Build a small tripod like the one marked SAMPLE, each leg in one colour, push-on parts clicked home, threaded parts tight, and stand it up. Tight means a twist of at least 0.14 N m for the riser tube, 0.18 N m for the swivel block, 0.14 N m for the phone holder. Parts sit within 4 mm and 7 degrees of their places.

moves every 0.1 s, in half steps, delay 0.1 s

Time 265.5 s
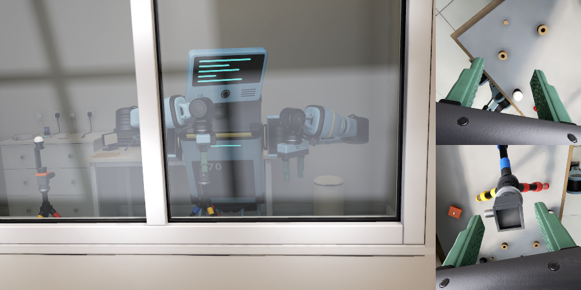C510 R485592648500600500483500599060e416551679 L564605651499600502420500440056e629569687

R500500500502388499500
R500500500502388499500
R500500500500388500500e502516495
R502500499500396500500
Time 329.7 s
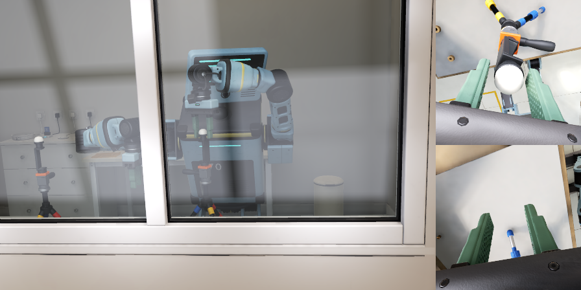C510 R420609667499600500521500598038e365573716 L486564649499600503411498546044e555524680

L500500500497396499500
L500500500500396500500e501504497
L500500500500398500500
L500500500500398500500e500500500
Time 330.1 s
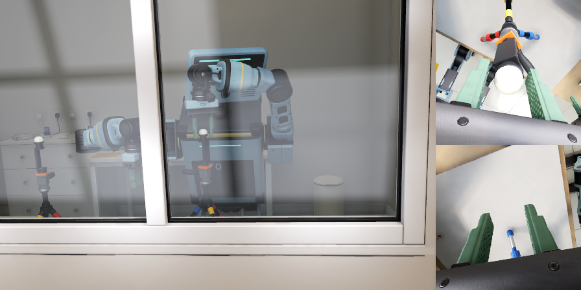C510 R420609667499600500521500598038e365573716 L486564649499600502404500471044e555524680

L500500500498396501500
L500500500498396501500e501498502
L500500500500414500500
L500500500500448500500e499502498
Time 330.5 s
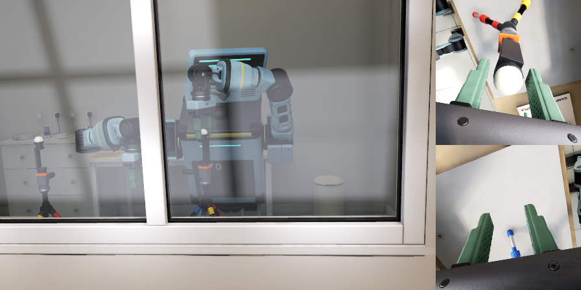C510 R420609667499600500521500598038e365573716 L486564649499600502451501413044e555523680

L500500500500478500500
L500500500500494500500
hold
L500500500
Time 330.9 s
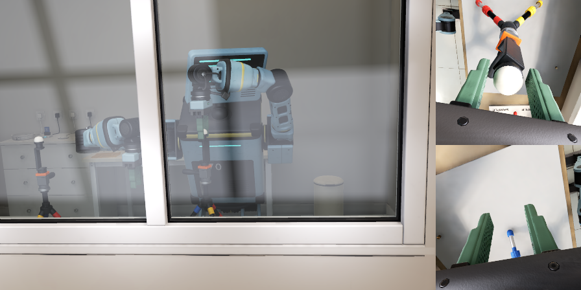C510 R420609667499600500521500598038e365573716 L486564649499600502474502404044e555523680

hold
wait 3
L502500499
hold
hold
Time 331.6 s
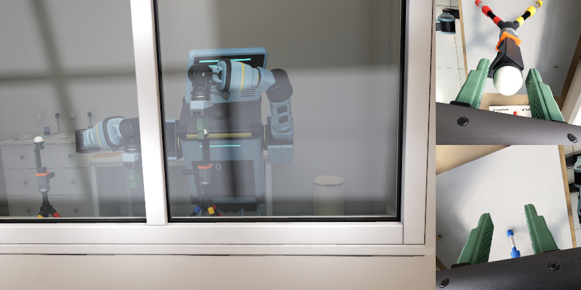C510 R420609667499600500521500598038e365573716 L486564649499600502473502404044e555523680

hold
L500500500500500500497
L500500500500500500496
L500500500500500500497
hold
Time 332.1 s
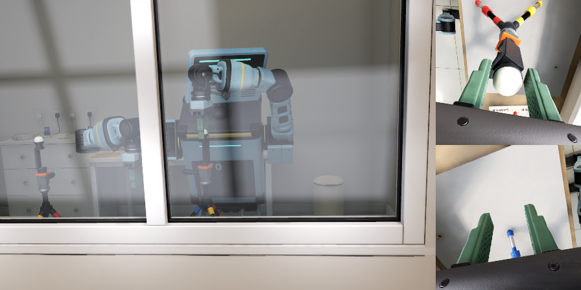C510 R420609667499600500521500598038e365573716 L486564649499600502473502404038e555523680

L500500500500500500497
hold
L500500500500500500497
hold
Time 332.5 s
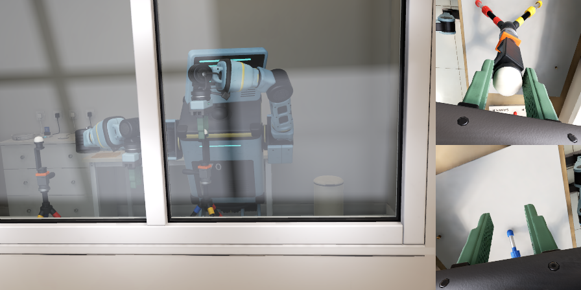C510 R420609667499600500521500598038e365573716 L486564649499600502473502404032e555523680

L500500500500500500497
hold
L498500501500506500500e501508493
L498502501500522500500e502518483
L500502500500546500500
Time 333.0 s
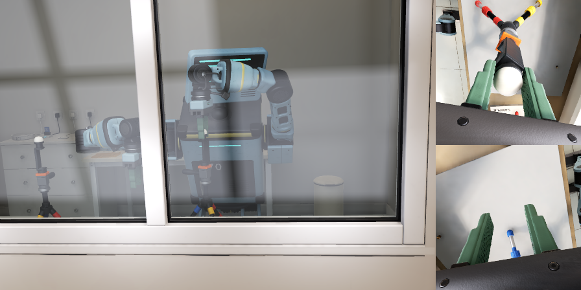C510 R420609667499600500521500598038e365573716 L486564649499600502470502405031e555524679

L500502500500578500500
L498502501500600500500
L498502501502608499500
L500502500502610499500e498522483
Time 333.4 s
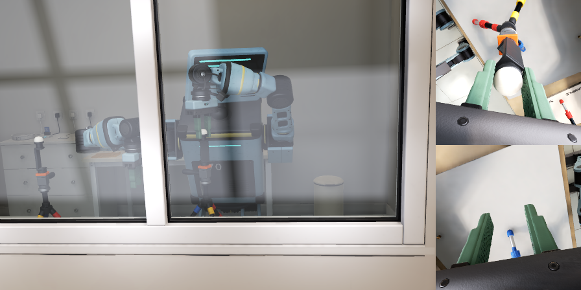C510 R420609667499600500521500598038e365573716 L486564649499600502421500438031e556529675

L500502500502610499500
L500502500500608500500e500516488
L498502501502606499500e496510493
L498502501502606499500
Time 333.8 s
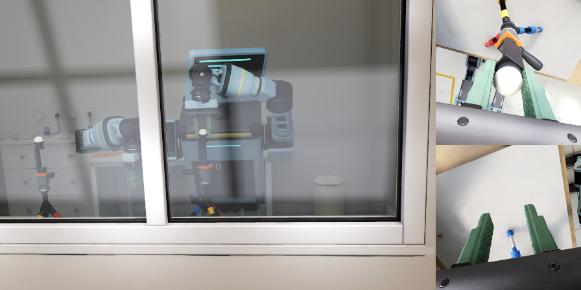C510 R420609667499600500521500598038e365573716 L486564649498600502401498514031e555533672

L498500501502608499500
L500500500500608500500e499518489
L501500502500608500500
L501500502500610500500
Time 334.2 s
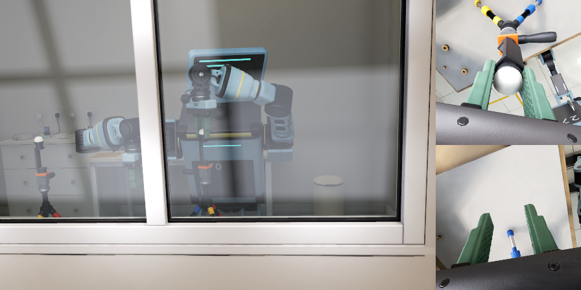C510 R420609667499600500521500598038e365573716 L486564649499600502440498580031e554537670

L500500500500610500500e495516491
L500500500500610500500
L500500500500610500500
L500500500502610499500e496508497
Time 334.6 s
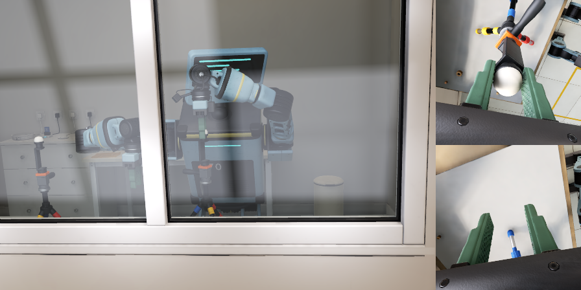C510 R420609667499600500521500598038e365573716 L486564649499600502518498598031e554540668

L500500500502608499500e499496503
L500500500500608500500e503488505
L500500500500610500500
L500500500500610500500e498506496
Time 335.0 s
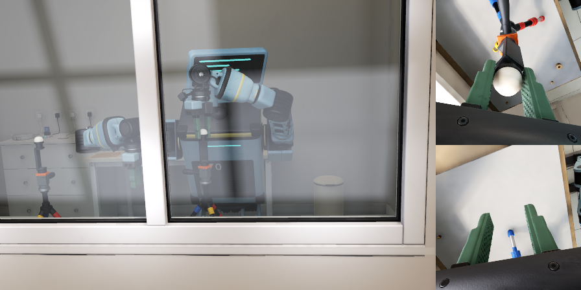C510 R420609667499600500521500598038e365573716 L486564649499600502583500556031e553541667

L500500500500610500500e500498500
L500500500500608500500
L500500500500608500500e501498502
L499500498500610500500e502492504
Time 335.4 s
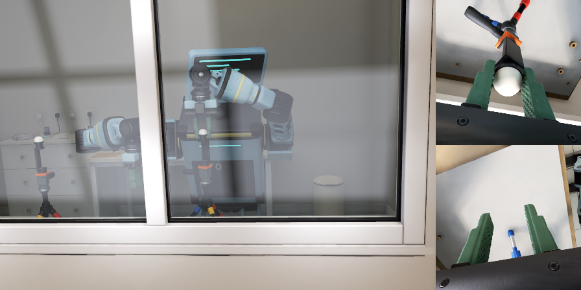C510 R420609667499600500521500598038e365573716 L486564649499600502598502478031e553542667

L500500500500610500500
L500500500500594500500
L500500500500552500500
hold
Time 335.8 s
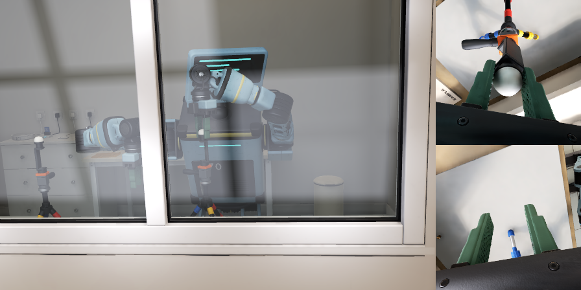C510 R420609667499600500521500598038e365573716 L486564649499600502559502420031e553542666

L498500501
hold
L500500500500500500513
hold
hold
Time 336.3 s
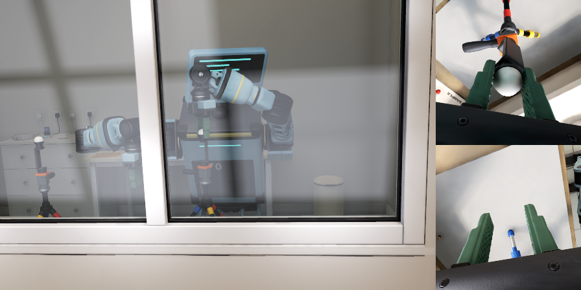C510 R420609667499600500521500598038e365573716 L486564649499600502558502418036e553543666

hold
L500500500500494500500e503490505
L502500499500482500500e508480510
L504500498500460500500e511476512
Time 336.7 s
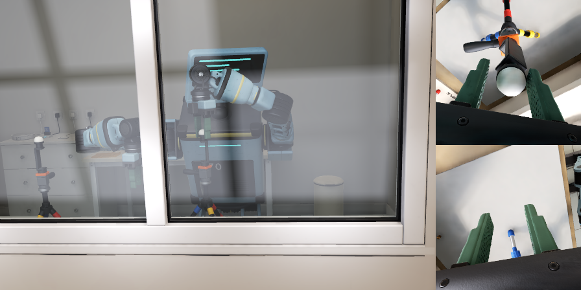C510 R420609667499600500521500598038e365573716 L486564649499600502559502419044e553542667

L502500499500428500500
L502500499500404500500e506480511
L500500500500394500500
L500498500500392500500e505480513
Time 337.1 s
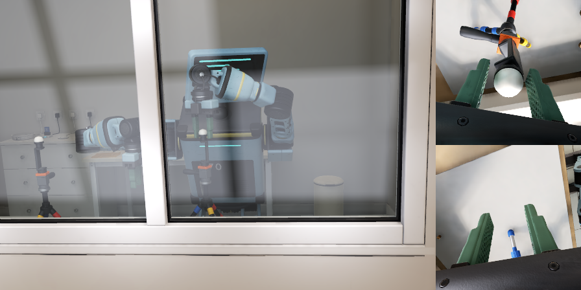C510 R420609667499600500521500598038e365573716 L487564649499600502590502456044e554538669

L500500500500392500500
L500500500498392501500
L500502500498394501500
L502500499500396500500e501484511
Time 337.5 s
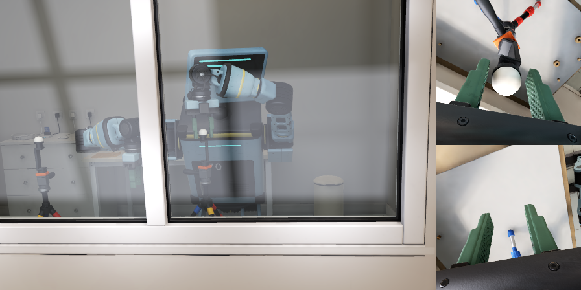C510 R420609667499600500521500598038e365573716 L487564649499600502594500533044e555534671

L502500499500394500500
L500500500500392500500e500478516
L500500500500392500500
L500500500500392500500e498478517
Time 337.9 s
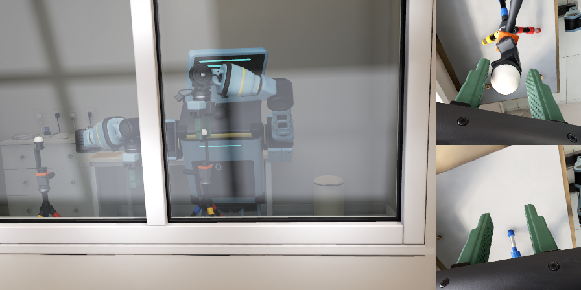C510 R420609667499600500521500598038e365573716 L487564649499600502543499590044e556531674

L500500500500392500500
L500500500499394498500e497476520
L502500499499394498500
L500500500498396501500
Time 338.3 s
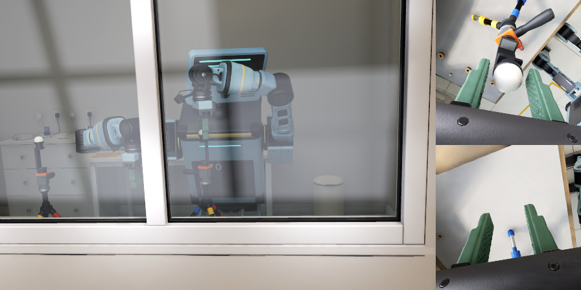C510 R420609667499600500521500598038e365573716 L487564649499600502466497594044e555526677

L500500500498398501500e501498502
L502500499500398500500
L501500497500396500500e499504498
L500500500500396500500e501504497
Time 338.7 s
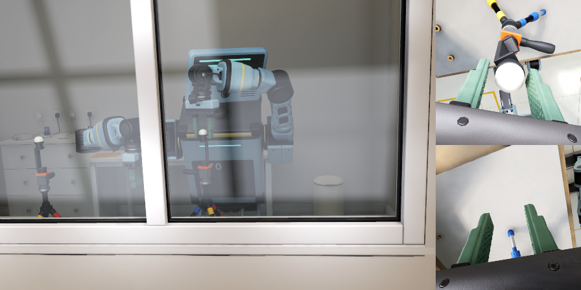C510 R420609667499600500521500598038e365573716 L487564649499600502410498544044e555524679

L500500500500398500500
L500500500498398501500e499496503
L500500500497398499500e500500500
L500500500500396500500e501502497
